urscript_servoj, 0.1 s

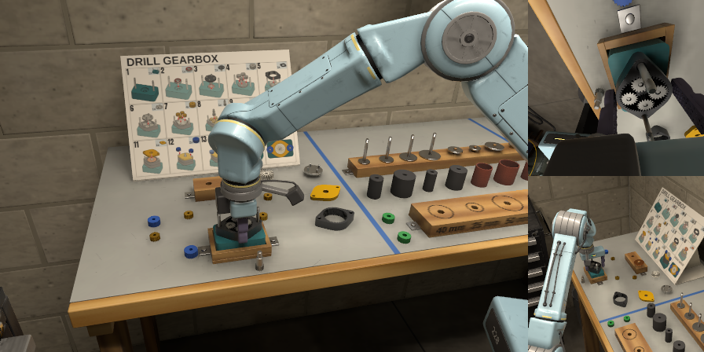R joints 16 43 14 84 -29 63 -38, 639 -72 54, 0 0 -100, 38 -92 0, 64. Torso joints 472. Base. Camera 505 486 506, 15 -85 -50, -98 -18 1
servoj([0.2756, 0.7482, 0.2493, 1.4740, -0.5047, 1.1068, -0.6634])
rq_move(29)
set_torso([0.472])
set_base([0.000, 0.000, 0.0000])

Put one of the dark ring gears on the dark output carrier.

servoj([0.2778, 0.7282, 0.2510, 1.4612, -0.5091, 1.1448, -0.6831])
